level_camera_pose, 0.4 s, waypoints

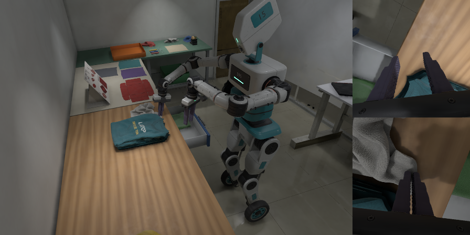R -167 1003 1553, -16 98 -6, 92 17 36, 4. L 37 818 1186, -13 99 1, -60 -7 -79, 46. Base. Camera 1822, -2 56 83, 100 4 0
R458751638484598494592517536004 L509705546487599501440493421046 B500500500

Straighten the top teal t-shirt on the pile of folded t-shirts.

R457745640484599494592516536006 L509705547
